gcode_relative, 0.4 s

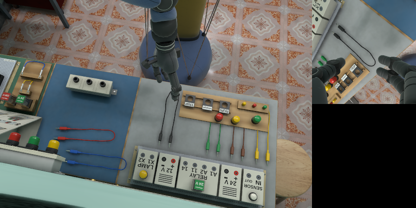R 628 -32 114, 30 9 -95, -82 -49 -30, 75, tips 0 -56 177, 15 42 172, -15 40 171. Base. Camera 1008 -26 949, -34 -5 -94, -9 100 -2

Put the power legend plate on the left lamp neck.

G91 G1 X2.4 Y90.6 Z-14.9 A7.5 B3.9 C-17.0 S54.6
M100 (thumb) 0.0 13.4 -12.0
M100 (index) 0.0 -1.2 -2.0
M100 (middle) 0.0 -2.3 -3.9
